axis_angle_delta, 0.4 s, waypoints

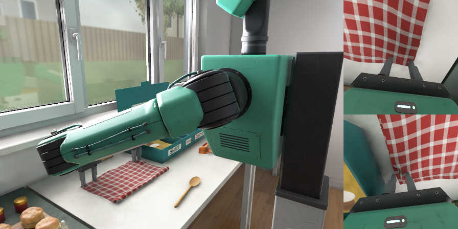R 649 -102 18, 0 0 -100, 1 100 0, 27. L 669 181 16, 0 0 -100, 1 100 0, 45. Base. Camera -148 732 543, 55 -80 -24, -82 -57 0

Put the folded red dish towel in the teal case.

right position: 0.0 -0.1 0.5
left position: 0.1 0.2 0.5; rotation: -0.02 0.99 0.11 0.2
base: 0.0 0.0 0.0
